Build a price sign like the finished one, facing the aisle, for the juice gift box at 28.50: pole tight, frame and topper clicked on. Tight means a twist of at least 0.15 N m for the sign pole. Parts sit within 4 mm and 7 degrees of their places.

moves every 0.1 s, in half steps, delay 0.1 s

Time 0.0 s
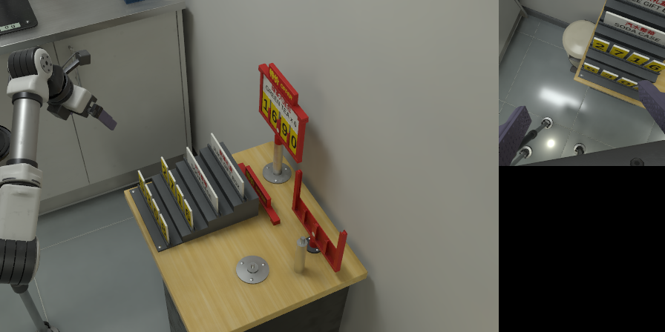C547 R414742512529589535586491450110e396732412

hold
R500496500
R500486500e500486500
R500472500e500470500
R500458500e500458500
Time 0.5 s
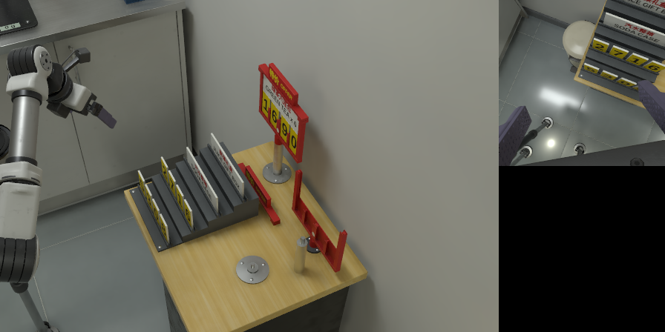C547 R414740512529589535586491450110e396731412

R500448500e500452502
R500450500e500452502
R500454500e500456500
R500458500e500458500
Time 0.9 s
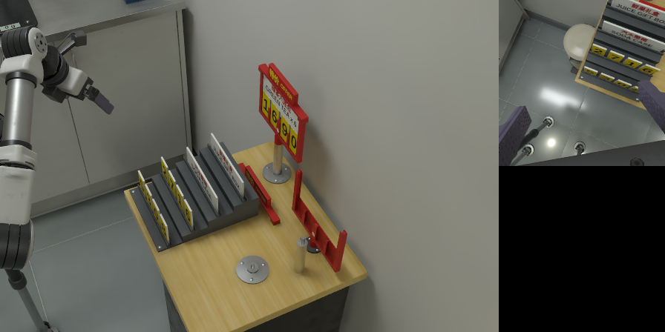C547 R414730512529589535586491450110e396721412

R500456500e500458500
R500458500e500458500
R500460500e500460500
R500462500e500462500
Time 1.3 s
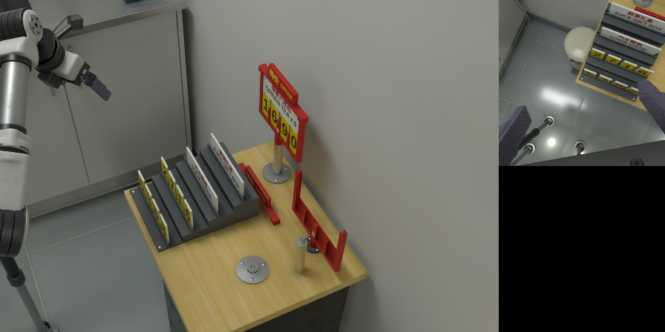C547 R414720512529589535586491450110e396712412

R500464500e500464500
R500466500e500464500
R500470500e500466498
R500482500e501476496
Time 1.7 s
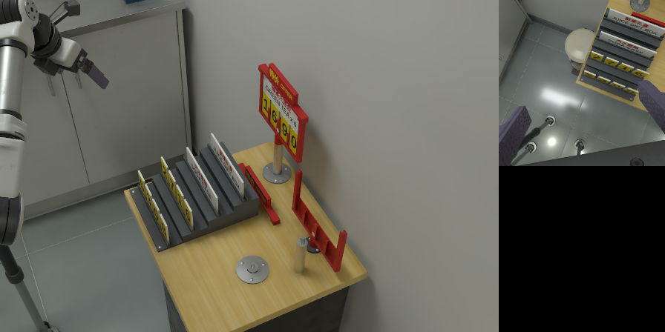C547 R414712512529589535586491450110e396704412

hold
hold
hold
hold
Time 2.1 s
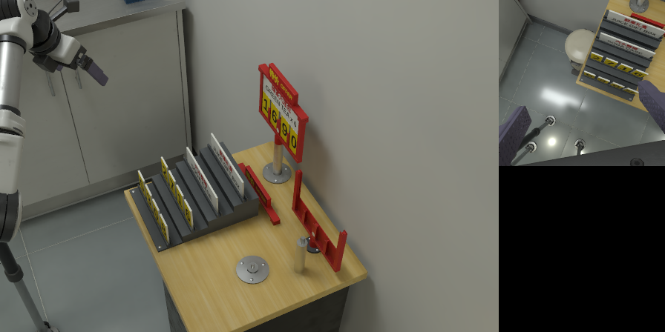C547 R414711512529589535586491450110e397701411

hold
R528512488496490499460
R558528477492480501460
R580538470490474502460
R588542467488470500500
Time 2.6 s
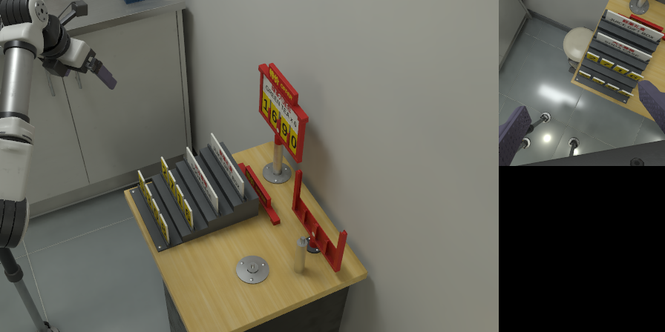C547 R420714510527590534590490457110e400706411

R593544464486468500460e520544499
R593544462486468500466e503522496
R593542462486468498500e493502495
R593542462486468498500e508506503
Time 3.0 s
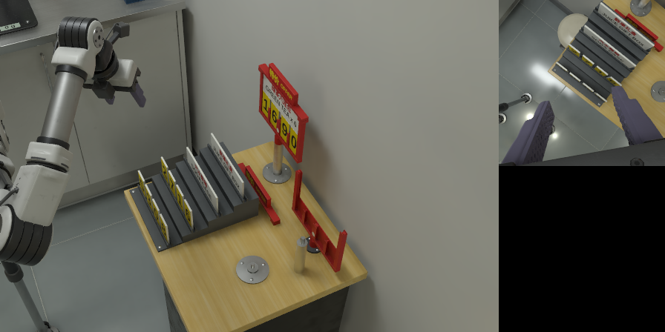C547 R439723502518593531597488480053e405716411

R593544462488470500500e511502506
R593548464488470500500e515496510
R591550462486470498500e522504514
R591550464486468498500e533512519
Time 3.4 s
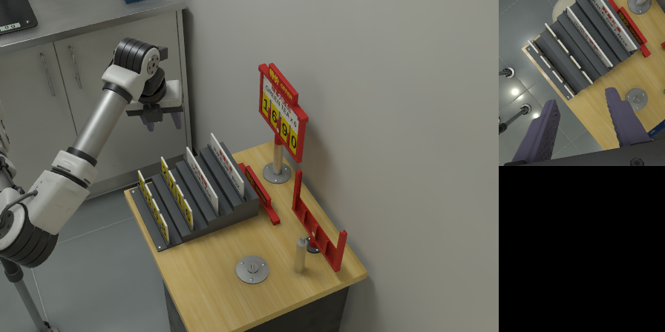C547 R462734493510596525599488507048e408717413

R591554464488470500500e527494520
R589554463488470500500e529492523
R589554461486470498500e534504526
R588556465488470498500e542514531
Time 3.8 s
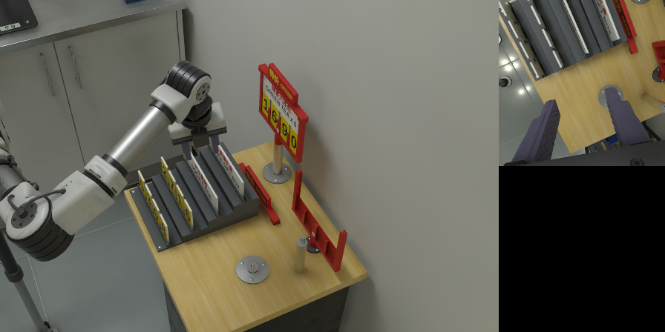C547 R478745487505598519596490528048e413717416

R588556465488470500500e545518535
R589554463486470500500
R586556465486470498500
R586558465488472498500
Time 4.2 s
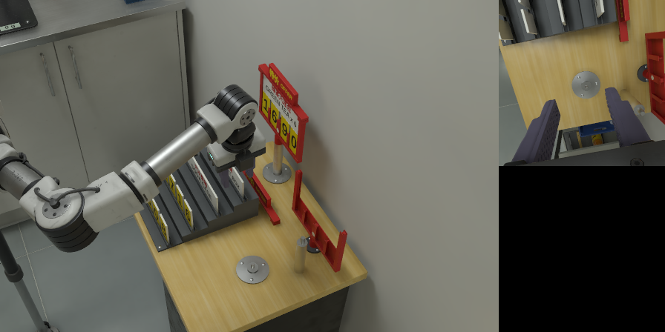C547 R500758478500600509585495552048e426722426

R586560467490478498500
R586562467492484499500
R584564467494486499500
R580564468494486497500
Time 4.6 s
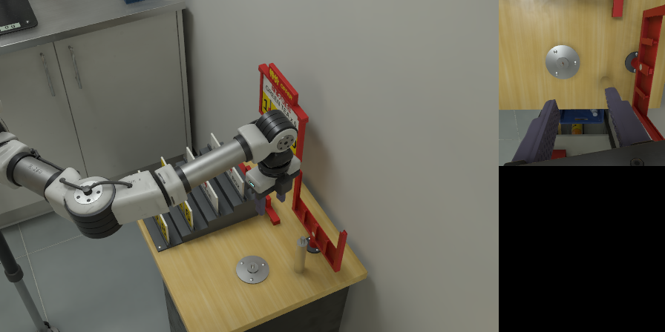C547 R516770472499600504577498564048e433725435

R569554474494488497500
R554542480496490497500
R532522489496494497500
hold
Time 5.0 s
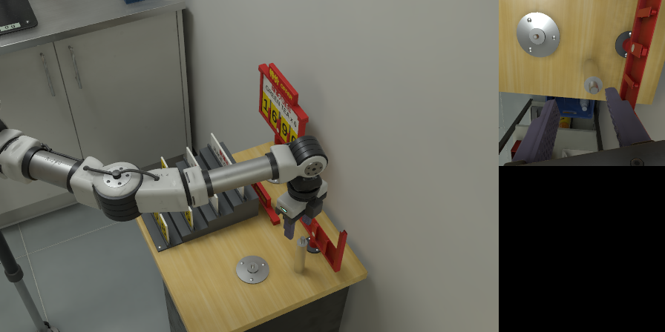C547 R530782466499600501571500571048e442730448

hold
hold
hold
hold
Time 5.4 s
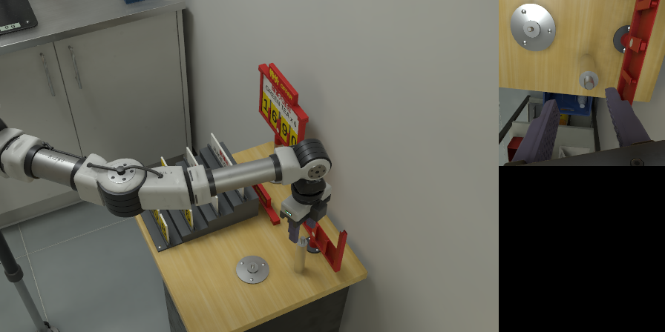C547 R532783465500600500570500571048e442730450

R502500500
hold
R502500500
hold
hold
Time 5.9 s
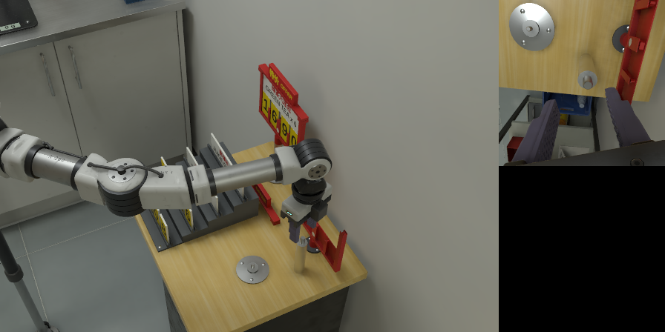C547 R532783466500600500570500571048e443730450

hold
R503526509502500500500
R504554513
R504574511
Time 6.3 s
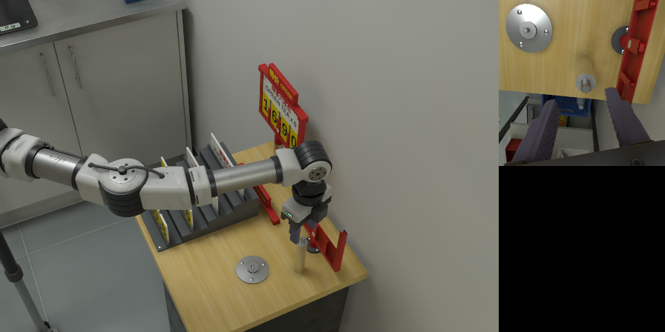C547 R532789467500600501570500571048e443733451

R503576505
R500572502
R500560502
R500536500
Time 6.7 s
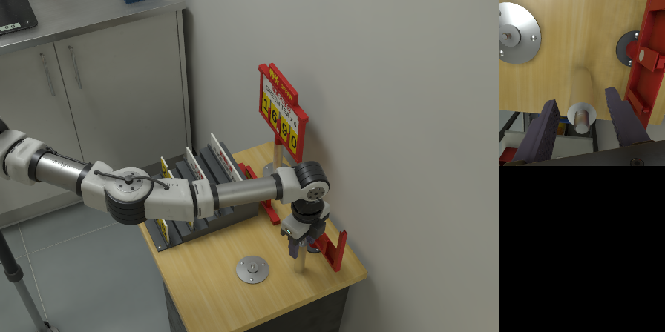C547 R533802468500600501570500571048e443739452

R500512500
hold
R500498500500500500460
R500500500500500500460
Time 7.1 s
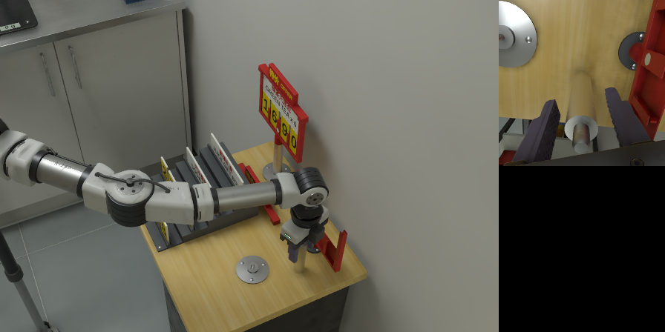C547 R533805468500600501570500571048e443741453

R500500500500500500460
hold
hold
R500500500500500500468
hold
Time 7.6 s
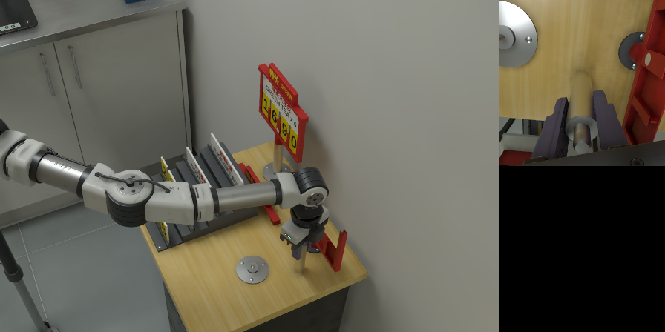C547 R533805468500600501570500571024e443741453

hold
R500494500
R498470500
R492446499
R462444498
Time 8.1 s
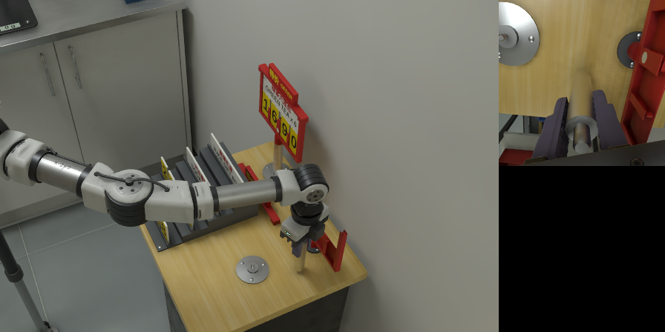C547 R532801468500600500570500571024e443740452

R428458497
R406480495
R401498497
R413508499e444514431
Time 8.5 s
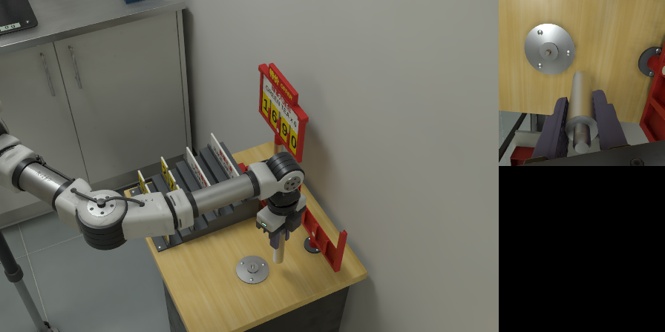C547 R517794467501600500570499571024e434735435

R431508499502496500500
R462504500502466500500
R486502500500434502500
R498500502498420502500
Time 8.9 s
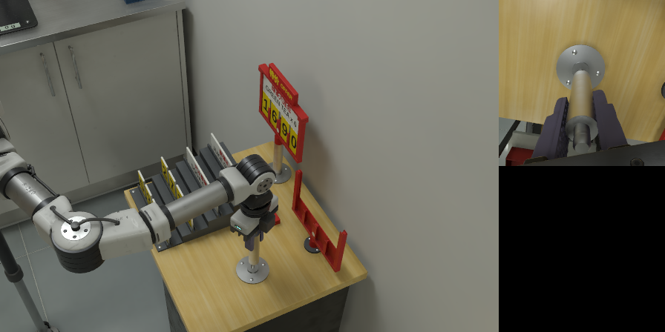C547 R505795467501600501557499582024e424737423

R502500502500418500500
R502500500500418500500
R500500500500424500500
R500500500500452500500
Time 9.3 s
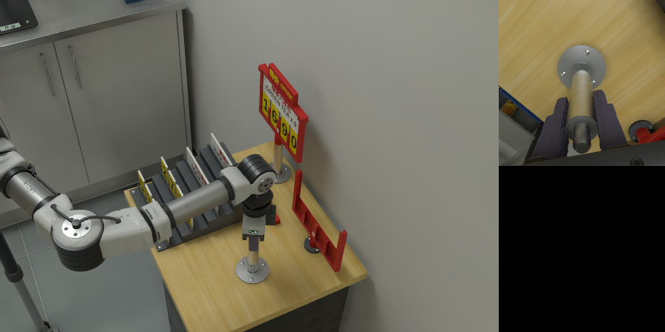C547 R505795467500600501493499600024e424736424

hold
hold
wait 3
R498500500
hold
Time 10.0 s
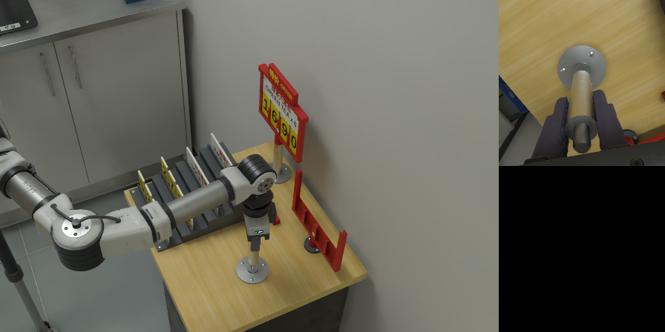C547 R505795467500600501485499599024e424736424

hold
hold
R498510500
R498522502
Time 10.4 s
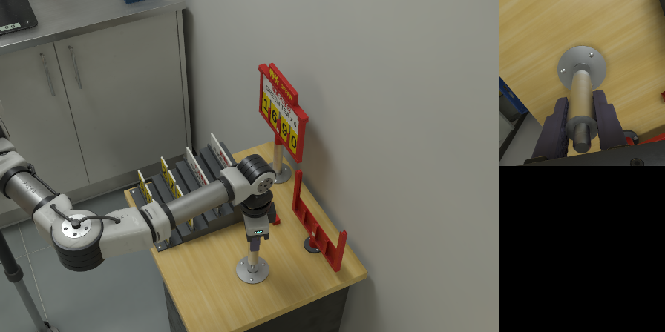C547 R505796467500600501485499599024e424736424

R500524502
R500518500
R500514500
R500514500500506500500
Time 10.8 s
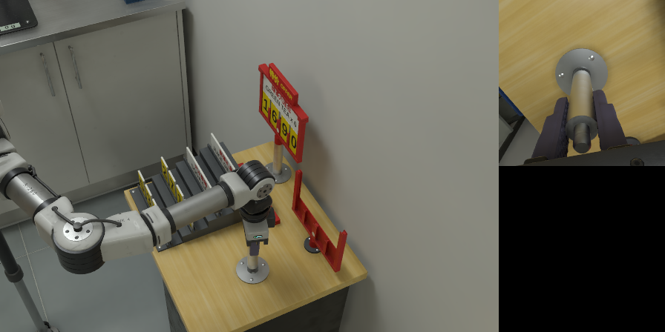C547 R504800467500600501486499599024e424739424

R500510500500542500500
R500504502500582500500e498510500
R500504502500600500500
R500504502502604500500
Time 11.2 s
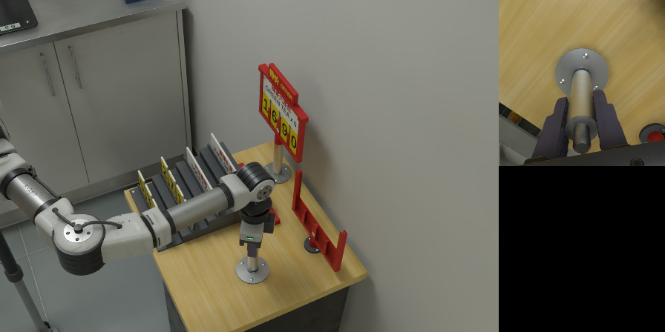C547 R505801467500600500525500597024e424740424

R500504502502604500500
R500504502502606500500
R500504502502606500500e498514500
R502504502502604500500
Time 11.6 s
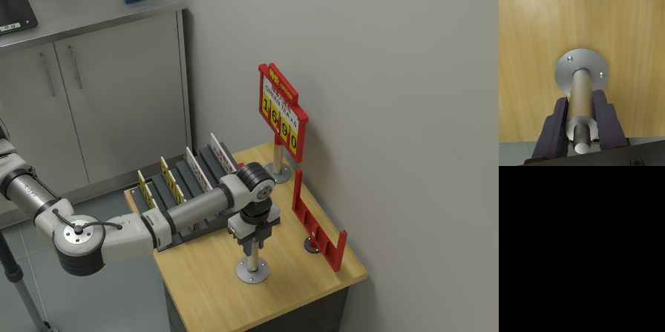C547 R505801467500600500586500551024e424741424

R502504502502604500500
R502504502502606500500
R502504502502606500500
R502504502502606500500
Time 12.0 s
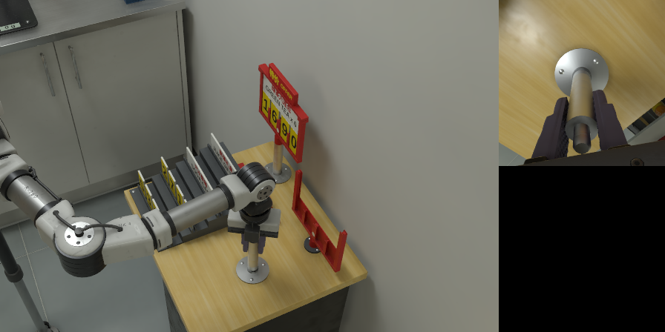C547 R505801467500600500597500476024e424742424

R502504502502604500500
R502504500502604498500e498516500
R502504500502606498500
R504504501502606500500
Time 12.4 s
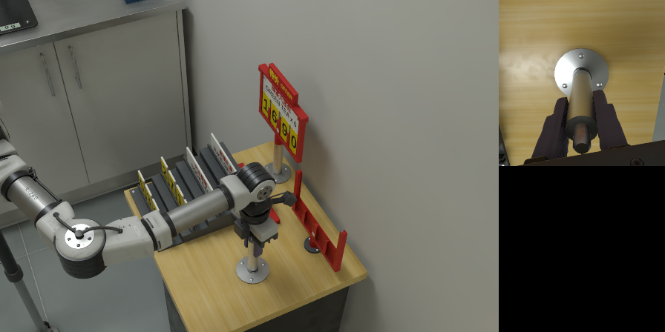C547 R505801467500600500553500415024e424744424

R502504500502606498500
R502504500502604498500
R502504500500604500500
R502504498500606500500
